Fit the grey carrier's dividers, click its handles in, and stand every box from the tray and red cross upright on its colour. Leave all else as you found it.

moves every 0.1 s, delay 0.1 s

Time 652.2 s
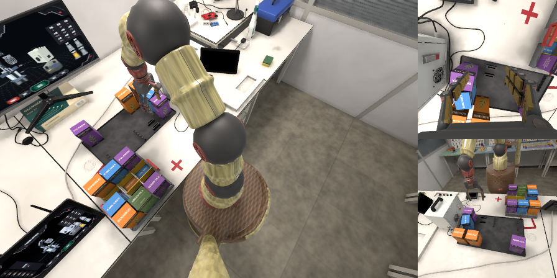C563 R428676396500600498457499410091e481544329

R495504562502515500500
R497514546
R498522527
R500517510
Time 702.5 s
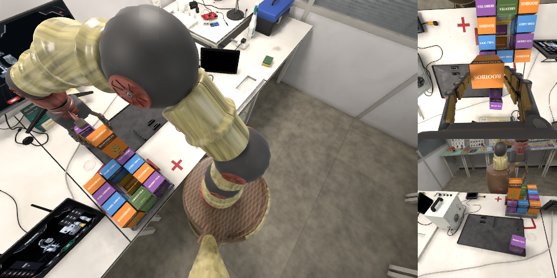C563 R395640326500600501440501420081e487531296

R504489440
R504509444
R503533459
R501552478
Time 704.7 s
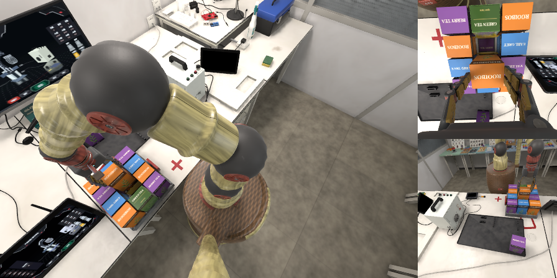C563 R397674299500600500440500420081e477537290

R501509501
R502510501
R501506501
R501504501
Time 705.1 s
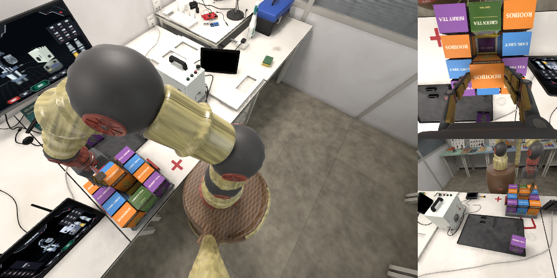C563 R397678299500600500440500420081e475538290

R502507500
R502514500
R502520500
R501523500
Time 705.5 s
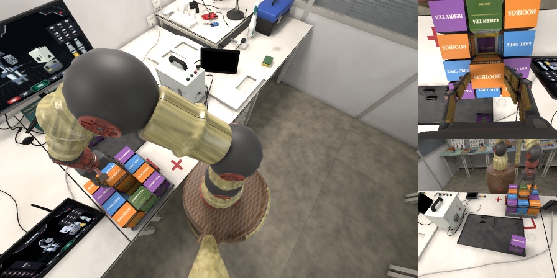C563 R397683299500600500440500420081e473540291

R501521500
R502514500
R502506501
hold
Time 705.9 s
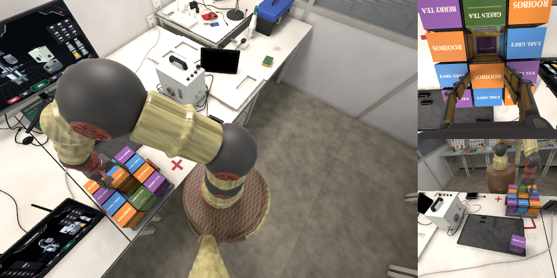C563 R398691299500600500440500420081e468544291

hold
hold
R501499500500500500510
hold
hold
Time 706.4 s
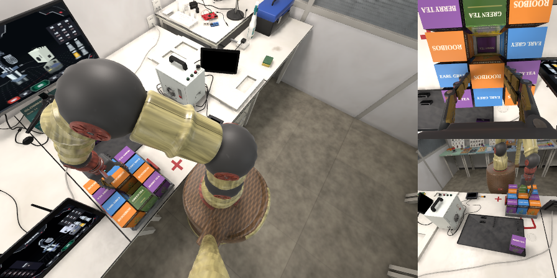C563 R397691300500600500440500420081e467544292

hold
hold
hold
hold
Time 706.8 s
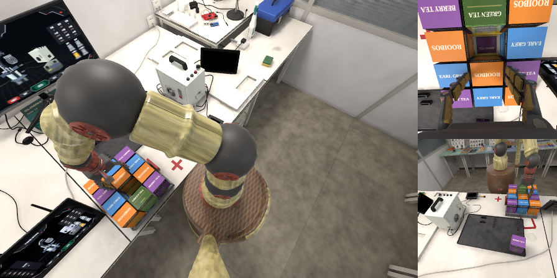C563 R397691299500600500440500420091e467544292

hold
R499485502
R494472507
R479469522
R466477536
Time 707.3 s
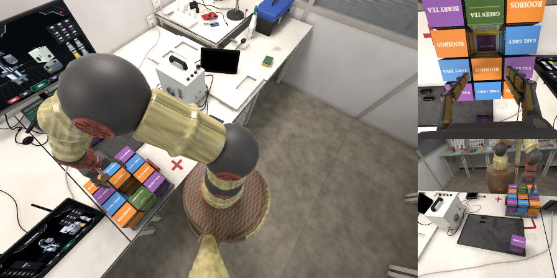C563 R395685301500600500440500420091e469542292

R455486545500502499500
R451491548500503500500
R452494548500503500500
R454493548501503501500
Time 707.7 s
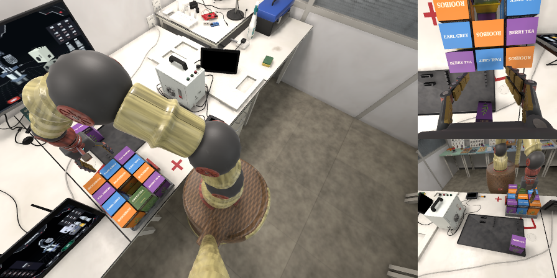C563 R377680319501600499438500422091e460546299

R455493547501503501500
R454494547
R453495547501502501500
R452496548501502501500
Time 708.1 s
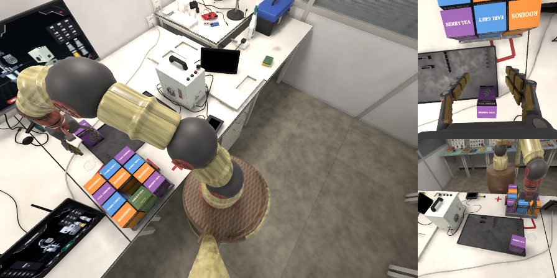C563 R357678338501600499435500424091e446556308

R452496548501503501500
R454497547501504502500
R459499541
R464502537
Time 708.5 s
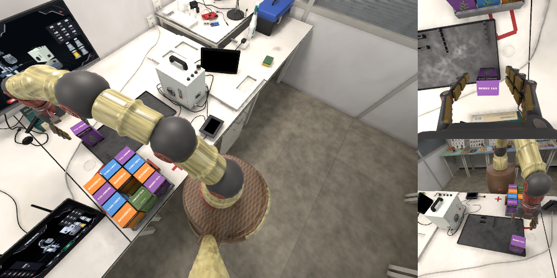C563 R336677359501600499431500427091e430578321

R470507530
R480517520
R490520511
R498512504501501501500
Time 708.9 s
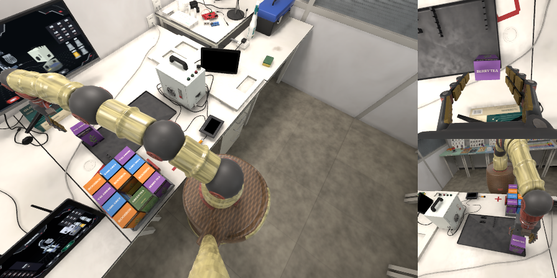C563 R327682367501600499431500427091e423592326

R501501500
R502498499501500501500
R502499499
R502503500
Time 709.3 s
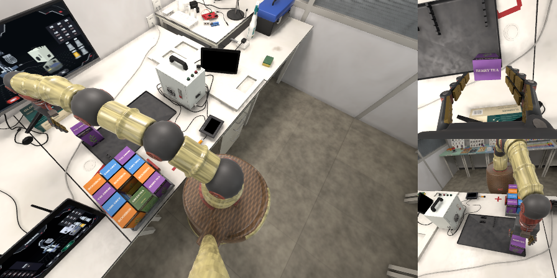C563 R325684368500600500431500428091e421595327

R502513500
R503521499
R503524499
R502518500
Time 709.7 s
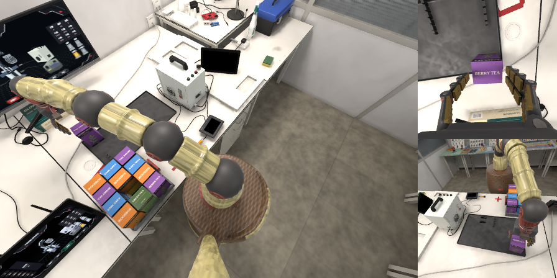C563 R326692368500600500431500428091e421599327

R502509500
hold
hold
hold
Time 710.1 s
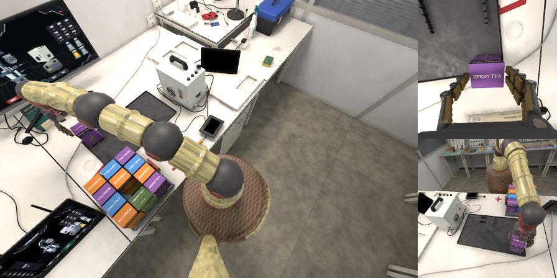C563 R326695368500600500431500428091e420600327

hold
R502498500500500500486
hold
hold
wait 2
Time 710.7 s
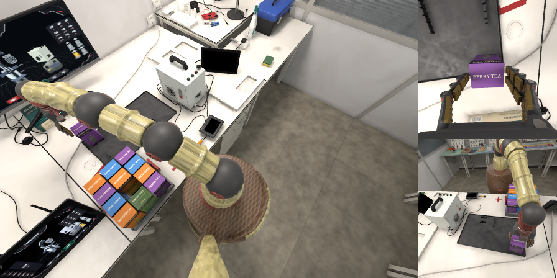C563 R326694368500600500431500428086e420600327

hold
hold
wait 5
R503499500
hold
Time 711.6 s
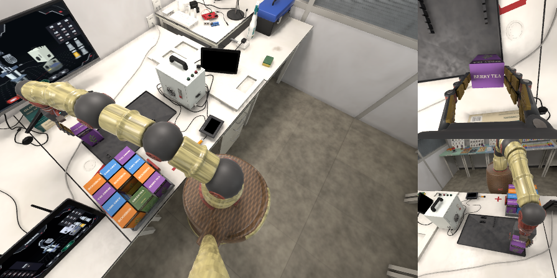C563 R326694368500600500431500428080e420600327

hold
R503483500
R503466499
R503444498
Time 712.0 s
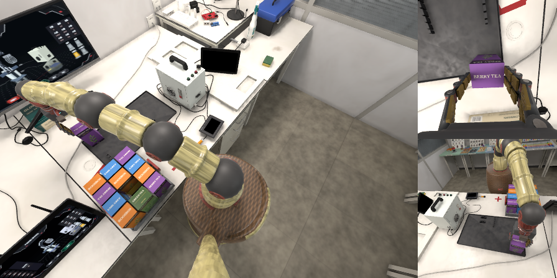C563 R326694368501600500431500428080e421599327

R508434494
R514430488
R522435482
R529447475
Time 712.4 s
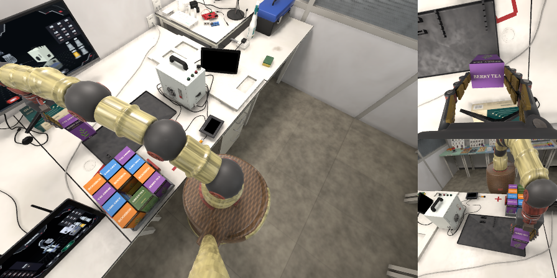C563 R328669366500600500431500428080e426584324

R534458470
R539470464499499499500
R544479459499497499500
R549488455499496499500
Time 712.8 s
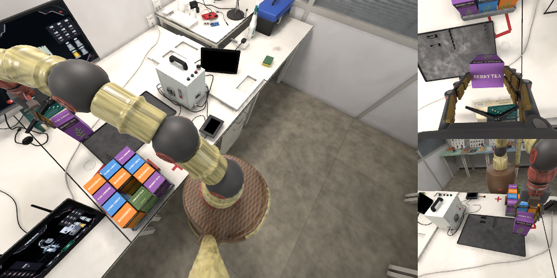C563 R341652354499600501431500427080e438562316

R552492453
R553495452500498499500
R553496452499498499500
R552496452499498499500
